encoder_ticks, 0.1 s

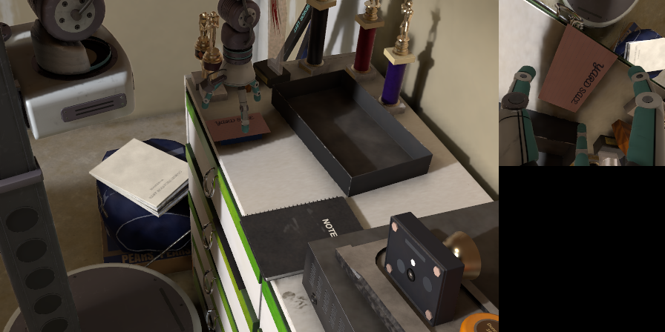R joints -1 57 117 7 -77, 382 9 54, -1 0 -100, 20 98 0, 119, tips 0 -69 123, 59 34 123, -59 34 123. Torso joints 690. Camera -130 -925 801, 39 66 -65, 87 -48 3
2032,2695,3374,2127,1173,119,0,-69,123,59,34,123,-59,34,123,690

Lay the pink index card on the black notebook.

2032,2709,3370,2115,1173,119,0,-69,123,59,34,123,-59,34,123,690
